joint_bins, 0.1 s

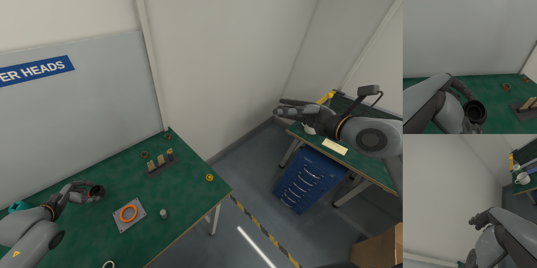R joints -21 44 37 129 -107 53 -93, 485 -316 439, 63 76 -20, 68 -65 -34, 96, tips 17 -13 122, 29 106 123, 6 107 125, -18 107 121. L joints -25 53 -8 118 32 -30 76, 484 341 130, 31 -60 -74, -84 -54 9, 28, tips 16 -14 123, 26 -73 125, 6 -45 64, -14 -43 57. Torso joints 767. Base. Head -10 45. Camera 129 -14 725, 70 -12 -70, -17 -99 0

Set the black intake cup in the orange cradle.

128 128 128 128 128 128 128 255 128 128 128 128 128 128 128 128 128 128 128 128 122 133 121 125 134 143 118 35 128 128 128 128 128 128 128 128 128 128 128 128 128 128 128 128 128 128
